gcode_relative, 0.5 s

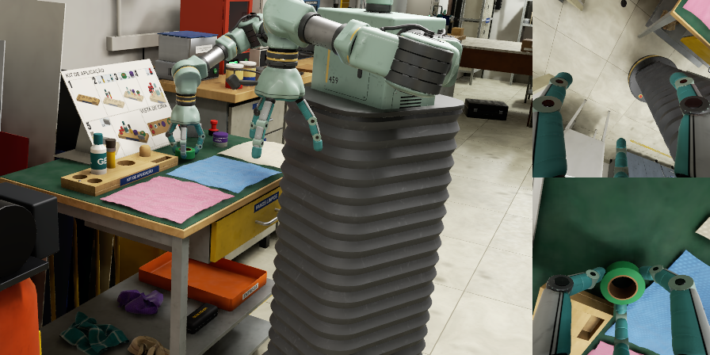R 244 -569 831, 0 0 -100, -49 87 0, 53, tips 0 -33 146, 31 18 146, -30 18 146. L 417 175 1065, 0 0 -100, 0 -100 0, 142, tips 0 82 147, 71 -41 147, -71 -41 147. Base. Camera 1109 1166 1382, -54 -79 -31, -84 54 6

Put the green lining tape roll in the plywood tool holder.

T1 G91 G1 X15.0 Y-0.7 Z55.8 A0.0 B-0.1 C1.6 S38.6
T2 G91 G1 X-0.3 Y0.1 Z0.1
